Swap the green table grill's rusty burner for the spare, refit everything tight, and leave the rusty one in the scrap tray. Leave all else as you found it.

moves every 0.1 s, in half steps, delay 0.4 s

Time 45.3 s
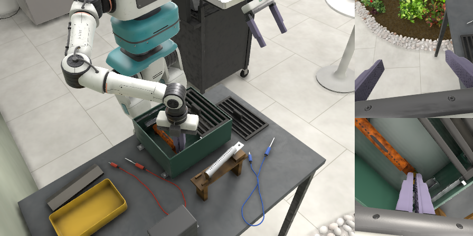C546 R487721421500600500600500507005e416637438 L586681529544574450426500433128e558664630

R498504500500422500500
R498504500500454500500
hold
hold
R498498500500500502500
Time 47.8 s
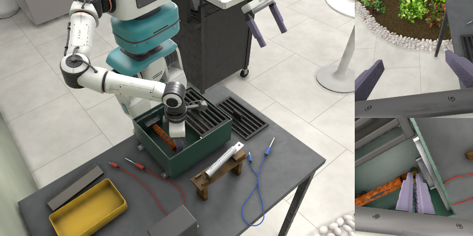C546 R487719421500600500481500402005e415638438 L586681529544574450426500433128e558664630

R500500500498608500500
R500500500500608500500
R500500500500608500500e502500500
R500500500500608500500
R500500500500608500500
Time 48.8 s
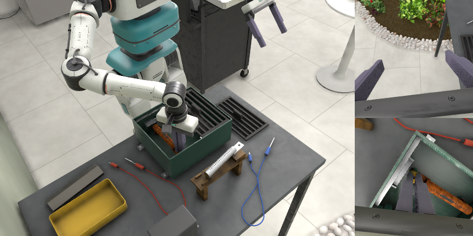C546 R487719421500600500423500564005e415642439 L586681529544574450426500433128e558664630

R500508500500510500500
R500506500500470500500
R500504500500436500500
R500504500500410500500e502488496
R500504500500396500500
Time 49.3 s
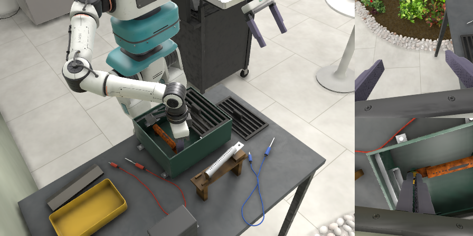C546 R487721421500600500480500598005e415643439 L586681529544574450426500433128e558664630

R498504500500390500500
R498504500500390500500
R498504500500390502500
R498504500500388502500
R498504500500388500500
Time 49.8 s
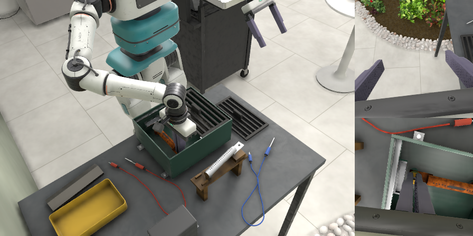C546 R487721421500600500420500560005e415641439 L586681529544574450426500433128e558664630

R498504500500390500500
R498504500500390500500
R498504500500390502500
R498504498500390502500
R498504498500388500500
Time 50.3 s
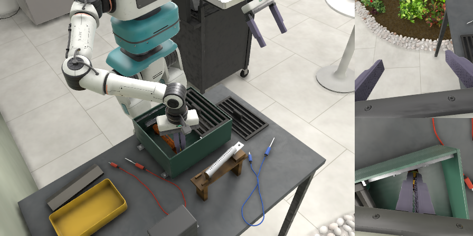C546 R487721421500600500408500461005e415640439 L586681529544574450425500433128e558664630

R498504498500388500500
R498504500500390500500e500490498
R498504500500390500500
R498504498500390500500
R498504498500390502500
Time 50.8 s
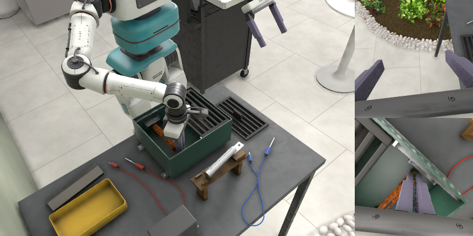C546 R487720421500600500487500401005e415639438 L586681529544574450426500433128e558664630

R498504498500390502500
R498504498500390500500
R498504500500388500500
R498504500500388500500
R498504500500390502500
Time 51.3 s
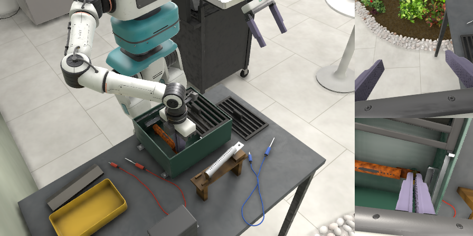C546 R487720421500600500579500439005e416638438 L586681529544574450426500433128e558664630

R498504500500390502500
R498504498500392500500
R498504500500404500500
R498504500500422500500e504492498
R498504498500454502500
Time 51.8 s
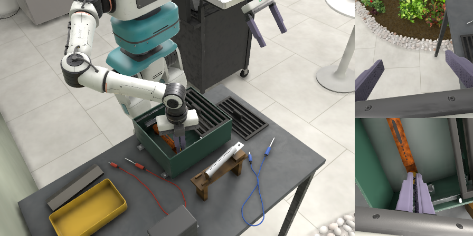C546 R487720421500600500593500537005e416637438 L586681529544574450426500433128e558664630

hold
R498504498500496500500
hold
R498504500
R498502500
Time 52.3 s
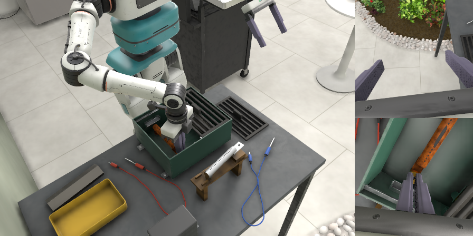C546 R487720421500600500549500587005e416636438 L586681529544574450426500433128e558664630

R498498500
R498492500500506500500
R500492500500532500500
R500496500500562500500
R500500500500588500500
R500500500500602500500
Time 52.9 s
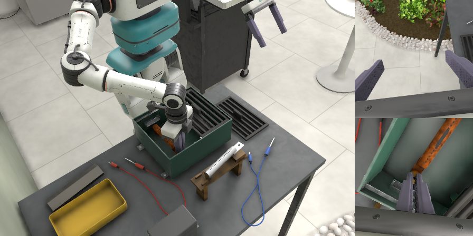C546 R487720421500600500550500587005e416635438 L586681528544575450425500433128e558664630

R500500500500608500500
R500500500500608500500
R500500500500608500500
R500500500500608500500
R500500500500608500500
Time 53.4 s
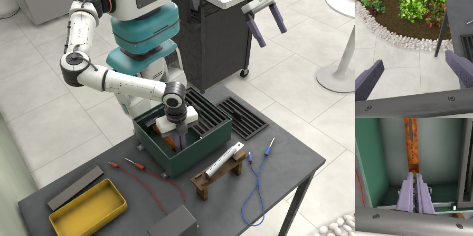C546 R487719421500600500598500522005e415636438 L586681529544574450425500433128e558664630

R500500500498610500500e498498500
R500500500498610500500
R500500500500608500500
R500500500500608498500
R500500500500608498500
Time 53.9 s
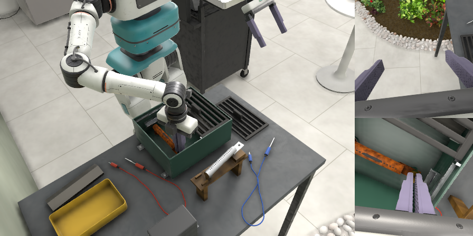C546 R487719421500600500568500427005e415637438 L586681528544575450426500433128e558664630

R500500500500608500500
R500500500500608500500
R500500500500610500500
R500500500500610500500e500498500
R500500500500608500500
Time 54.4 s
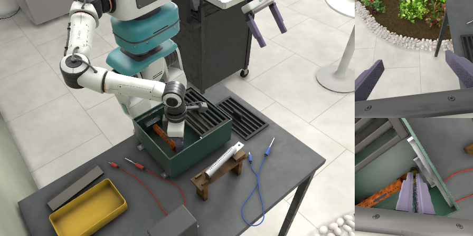C546 R487719421500600500471500404005e415638438 L586681529544574450425500433128e558664630

R500500500498608500500
R500502500500608500500
R500500500500608500500
R500500500500610500500
R500500500500610500500
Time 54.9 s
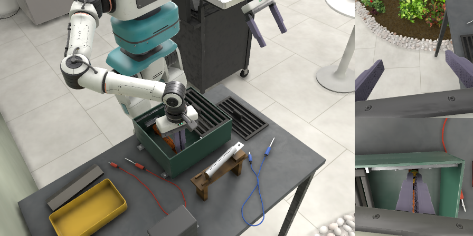C546 R487719421500600500403500477005e415639438 L586681529544574450426500433128e558664630

R500502500500608500500
R500502500500606500500
R500502500500594500500e502500500
R500502500500576500500
R500506500500544500500
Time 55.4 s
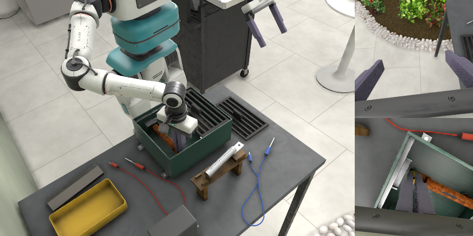C546 R487719421500600500438500579005e415641439 L586681529544574450425500433128e558664630

R500510500500510500500
R500506500500474500500
R500504500500444500500
R500504500500420500500
R500504500500406500500
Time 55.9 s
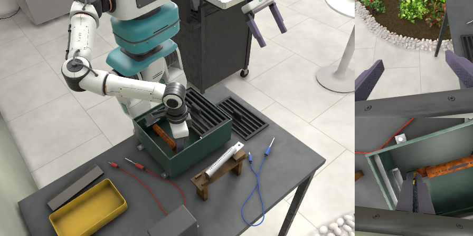C546 R487720421500600500479500598005e415642439 L586681529544574450425500433128e558664630

R500504500500402500500
R500504500500400502500
R500504500500400500500
R500504500500400500500
R500504500500400500500
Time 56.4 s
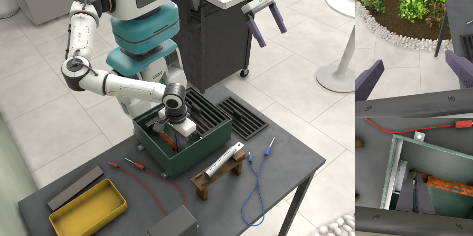C546 R487720421500600500420500559005e415641439 L586681529544574450426500433128e558664630

R500502500500404500500
R498504502500414500500
R498504502500428500500
R498504500500458502500e504492498
hold
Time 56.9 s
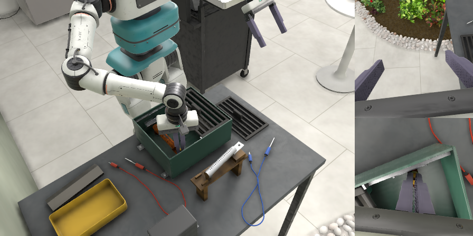C546 R487720421500600500404500471005e415640439 L586681529544574450426500433128e558664630

hold
hold
R496504500500470500500
R496504500500438500500
R498504500500418502500
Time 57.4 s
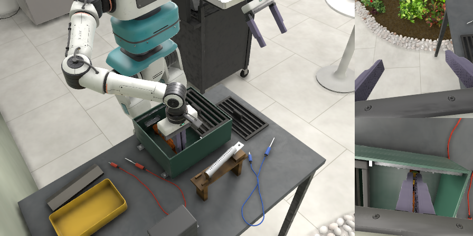C546 R487720421500600500419500441005e415639438 L586681529544574450425500433128e558664630

R498504500500406502500
R498502498500402500500
R498502498500400500500
R498502498500400500500
R498502498500400500500
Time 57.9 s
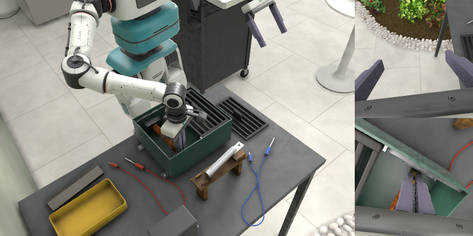C546 R487720421500600500474500404005e415639438 L586681529544574450426500433128e558664630

R498502498500400500500
R498502498498400502500
R498502498498402502500
R500502498500402500500
R498502498502400500500
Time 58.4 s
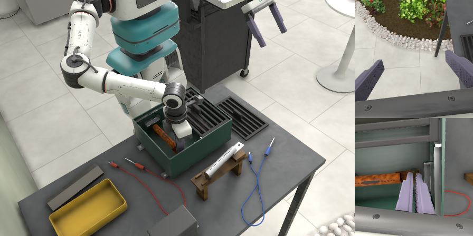C546 R487720421501600501556500417005e415638438 L586681529544574450426500433128e558664630

R498502498500400502500e504488498
R498502500500402502500
R500502500500402500500
R500502500500400500500
R500502502500402500500
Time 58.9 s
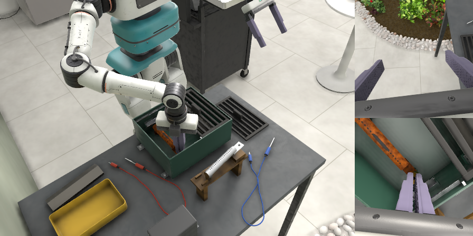C546 R487720421500600500600500498005e416636438 L586681529544574450426500433128e558664630

R500502500500414500500
R500502500500430502500
R500502500500460502500
R500502500500486500500
hold
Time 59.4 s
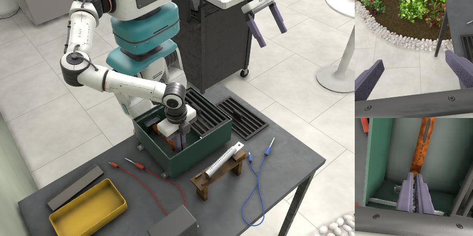C546 R487720421500600500563500577005e415636438 L586681529544574450425500433128e558664630

hold
R500496500
R498490500500506500500
R500490500500532500500
R500496502500560500500
R500500502500582500500
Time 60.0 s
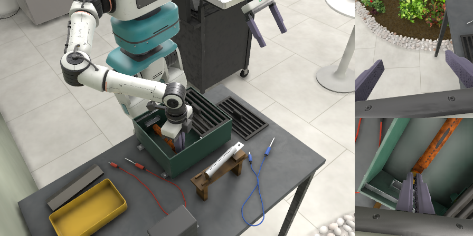C546 R487720421500600500548500588005e416636438 L586681529544574450426500433128e558664630

R498500502500596500500
R498498502500600500500
R498500502500602500500
R498500502500602500500e496496500
R498500502500602498500
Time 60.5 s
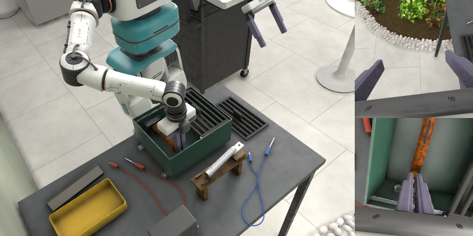C546 R486719421500600500585500553005e415636438 L586681529544575450426500433128e558664630

R500500500498602500500
R500500500500602500500
R500500500500602500500
R498500500500604500500
R500500500500604498500
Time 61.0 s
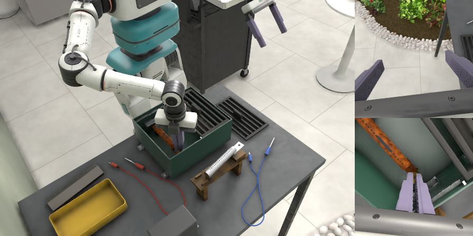C546 R486719422500600500591500460005e414636438 L586681529544574450425500433128e558664630

R500500500500602500500
R500500500500602500500
R502500500498600500500
R500500500498588500500e498496500
R500500500500572500527
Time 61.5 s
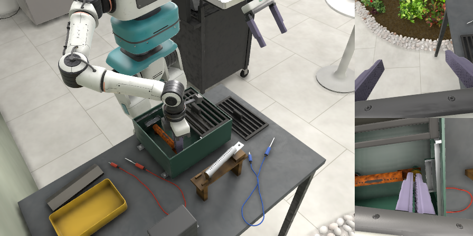C546 R486719422500600500517500401005e414638438 L586681529544574450425500433128e558664630

R500500500500542500500
R500500500500514500500
R500500500
hold
hold
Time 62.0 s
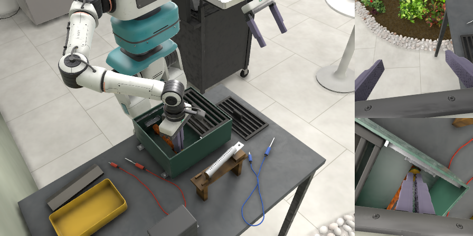C546 R486719422500600500441500420005e414638438 L586681529544574450426500433128e558664630

hold
hold
R500506500500504500500
R500512500500506500500
R500518502
R500518502
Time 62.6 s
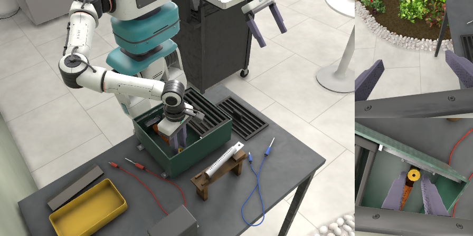C546 R486719422500600500438500421032e414638438 L586681529544574450425500433128e558664630

R500512500
hold
hold
R500500500500502500491
hold
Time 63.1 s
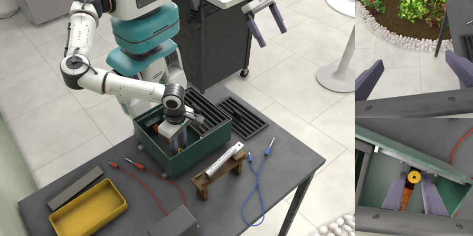C546 R486723422500600500437500423032e414639438 L586681529544575450426500433128e558664630

hold
hold
hold
hold
hold
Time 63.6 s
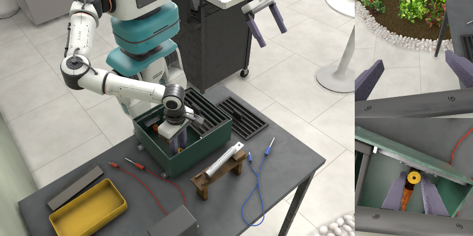C546 R486723422500600500436500423032e414639438 L586681529544574450425500433128e558664630

hold
R500496500
R500492500
R500488500
R500490500
hold
R500498500
hold
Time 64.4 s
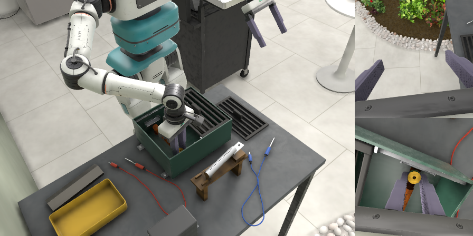C546 R486722422500600500436500423025e414639438 L586681529544575450426500433128e558664630

hold
R500488500
R500474500
R500448500
R500426500
R502414498
